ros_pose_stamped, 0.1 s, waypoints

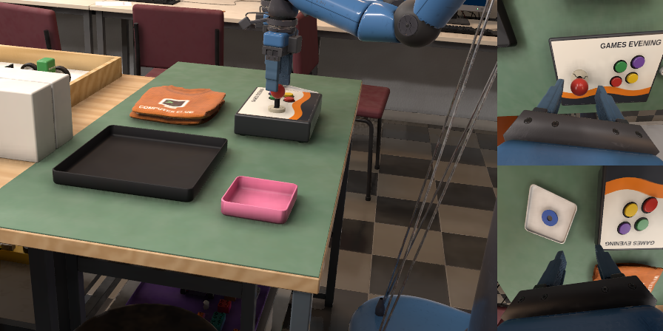R 515 -292 128, 0 0 -100, 0 100 0, 56. L 491 -53 124, 0 0 -100, -40 -92 0, 60. Base. Camera 501 1420 528, 3 -92 -39, -100 -5 5
right_pose: {position: {x: 0.5146, y: -0.2923, z: 0.1282}, orientation: {x: 0.000, y: 1.000, z: 0.000, w: 0.000}}
right_gripper: {position: 0.0560}
left_pose: {position: {x: 0.4914, y: -0.0530, z: 0.1241}, orientation: {x: -0.979, y: 0.202, z: 0.001, w: 0.001}}
left_gripper: {position: 0.0600}
base: {forward: 0.0000, left: 0.0000, turn_left: 0.000}

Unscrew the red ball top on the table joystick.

right_pose: {position: {x: 0.5141, y: -0.2930, z: 0.1290}, orientation: {x: 0.000, y: 1.000, z: 0.000, w: 0.000}}
left_pose: {position: {x: 0.4916, y: -0.0531, z: 0.1054}, orientation: {x: -0.980, y: 0.200, z: 0.001, w: 0.000}}
left_gripper: {position: 0.0593}
base: {forward: 0.0000, left: -0.0002, turn_left: 0.000}
